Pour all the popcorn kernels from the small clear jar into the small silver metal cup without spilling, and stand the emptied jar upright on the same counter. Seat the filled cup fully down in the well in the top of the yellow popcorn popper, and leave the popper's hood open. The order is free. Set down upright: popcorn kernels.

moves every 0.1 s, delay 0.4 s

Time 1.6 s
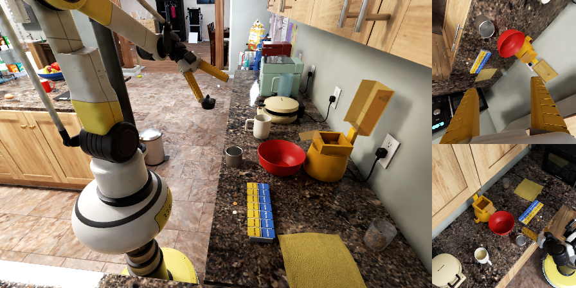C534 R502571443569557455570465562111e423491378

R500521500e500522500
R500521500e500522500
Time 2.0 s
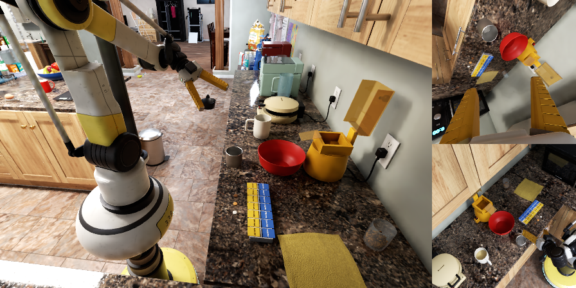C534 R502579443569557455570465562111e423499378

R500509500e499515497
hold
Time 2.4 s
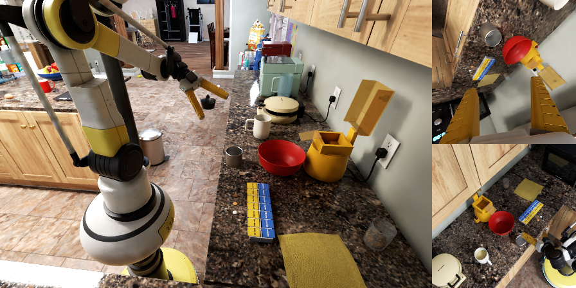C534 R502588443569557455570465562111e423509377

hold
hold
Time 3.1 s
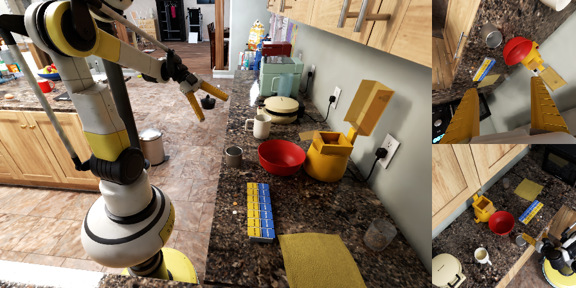C534 R502589443569557455570465562111e422512377

R535511471512513497481
R529511473513514497500
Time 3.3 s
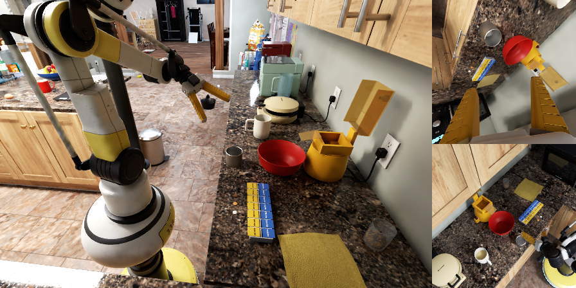C534 R506590440568557455570465562111e422512376

R526511474514514497500
R525509474514514497500
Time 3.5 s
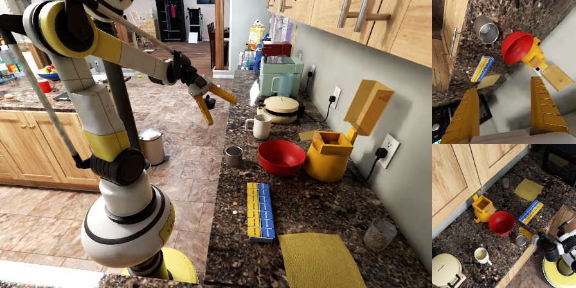C534 R513591436567559454573463558111e421512376

R525509474514514497500
R527508475515513497500
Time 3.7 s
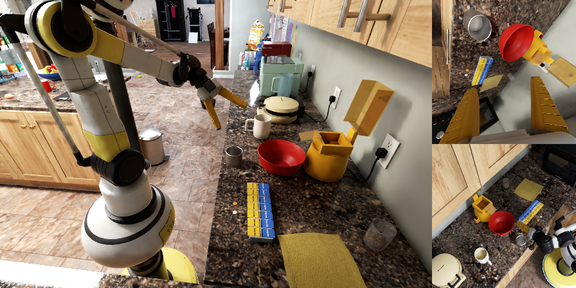C534 R521593429563562453577457547111e421512377

R528508474515513496500
R529508473515513496500
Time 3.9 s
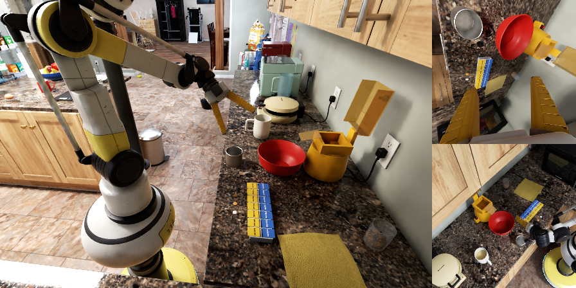C534 R526596424560565453580451534111e421512378

R530508472515512496500
R533508470516512496500
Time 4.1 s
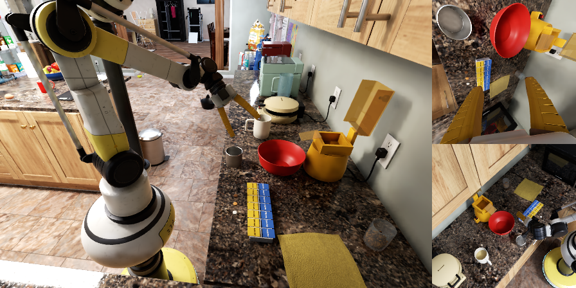C534 R531598418556569454582447521092e421512379

R533508469516512496500
R535509467517512496500
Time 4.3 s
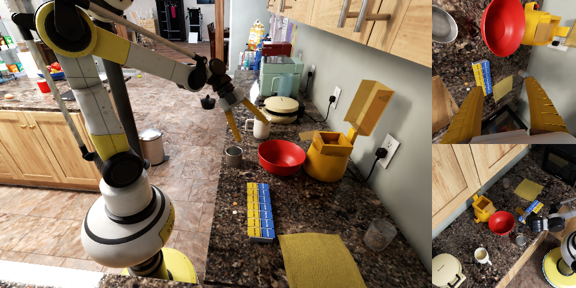C534 R537599412553572456582443507092e422512380

R537510466517511496500
R539511464517511497500
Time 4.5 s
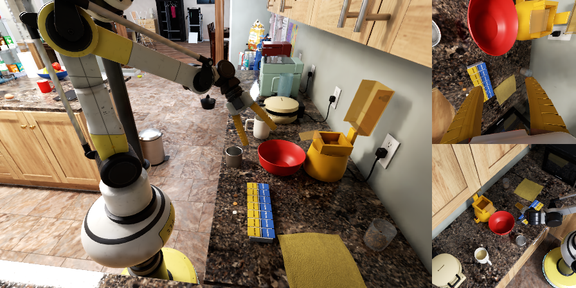C534 R543601407552575459581441493092e423512381

R540512464516511497500
R541513463516511497500
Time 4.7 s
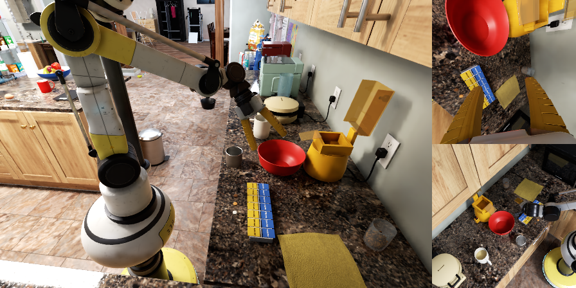C534 R550603400550579464578441480092e425512382

R541514462517511497500
R541514463517511497500
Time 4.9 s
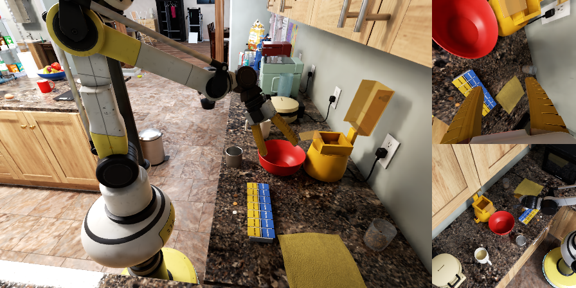C534 R557605393549581469574442466092e428512383

R540514464517511497500
R537513467516511497500
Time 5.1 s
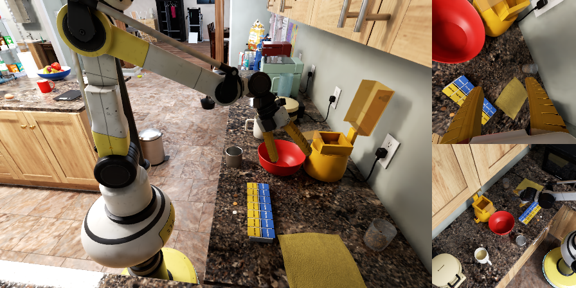C534 R566608385548584475570446454092e434513383

R536513467516512497500
R534512470516513498500
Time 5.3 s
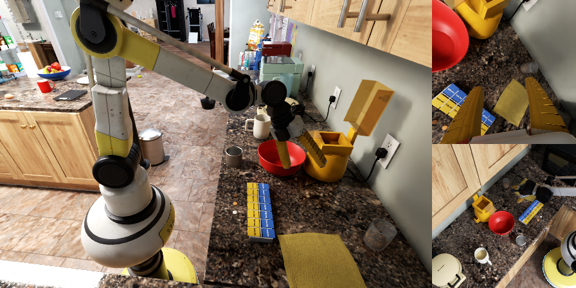C534 R574611377548586482565451442092e442514383

R531510473515513498500
R528507477515513498500
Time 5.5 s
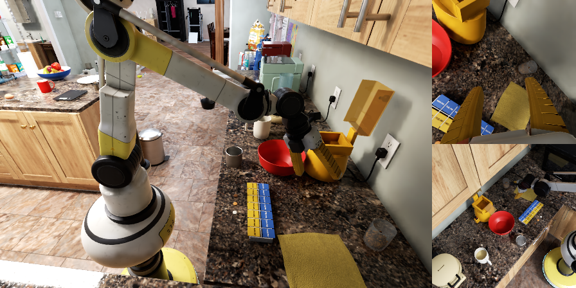C534 R582614370549587488559457432092e450516381

R525505482515513498500
R522504484514514498500
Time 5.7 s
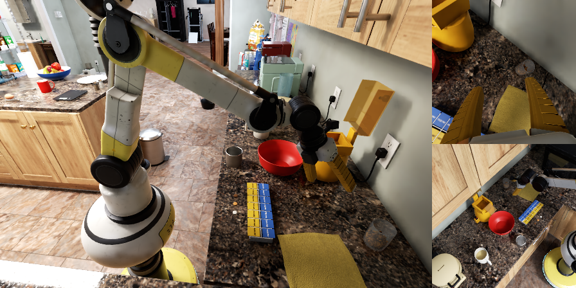C534 R589616363550587494552465422092e457518378

R520504483513514498500
R521509475512512498500
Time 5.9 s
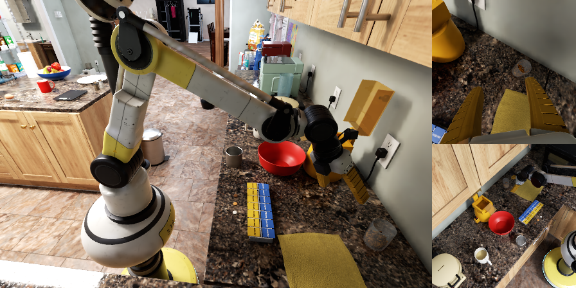C534 R596619357550587499544473414092e464521375

R521515469509509498500
R515519477505505499500
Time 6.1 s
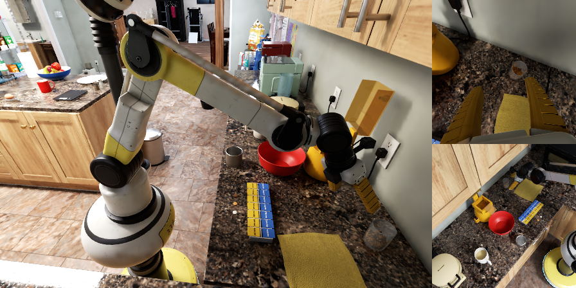C534 R601620353551586504536483408092e469524372

R506520489502502499500
R501513497
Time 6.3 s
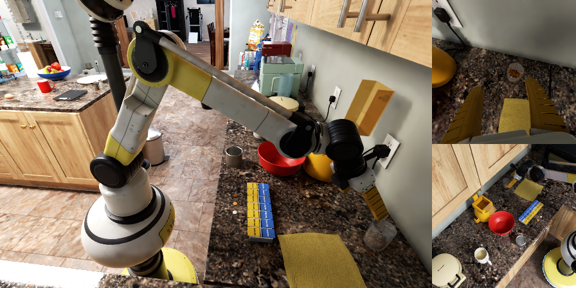C534 R606620349553585507525492404092e472526370

hold
hold
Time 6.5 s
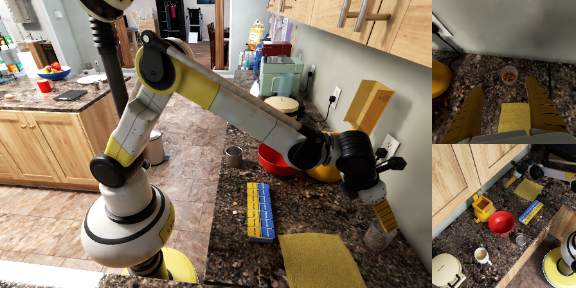C534 R610623343554583509519498402092e477530366

hold
hold
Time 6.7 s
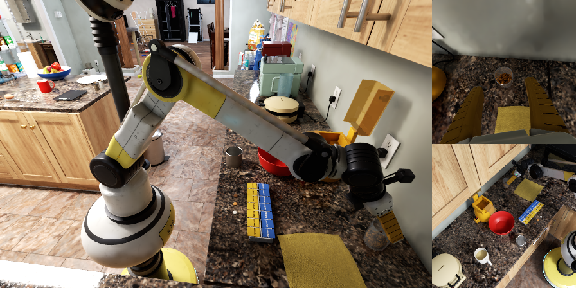C534 R612628340555583510517500401092e480532364

hold
R504507501
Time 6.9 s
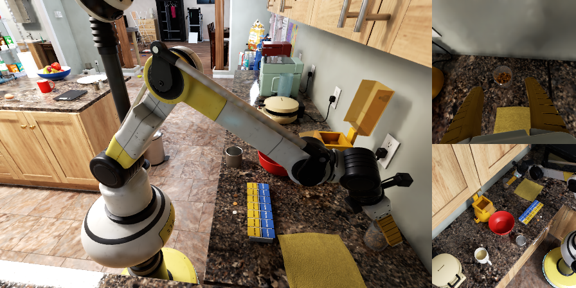C534 R612629340555583510517500401092e480533364

R509515502
R516524503
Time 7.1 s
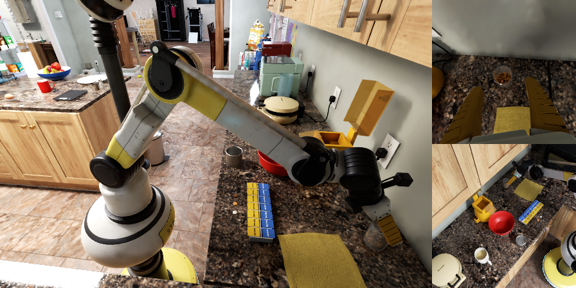C534 R612629340555583510517500401092e480533364

R519529504
R520530504
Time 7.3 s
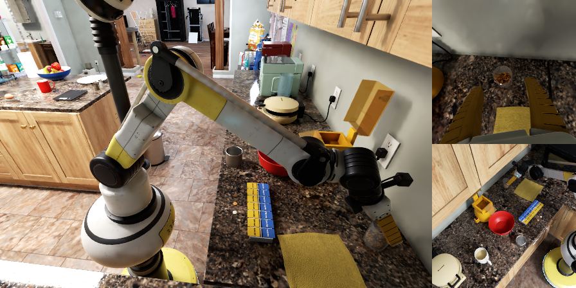C534 R612629340555583509517500401092e480533364

R518526504
R513520503
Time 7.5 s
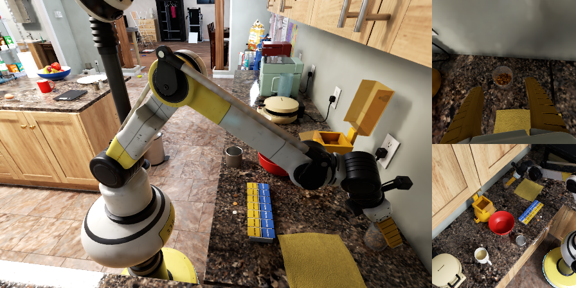C534 R614633340555583509517500401092e482535364

R508514502500501500500
R504507501
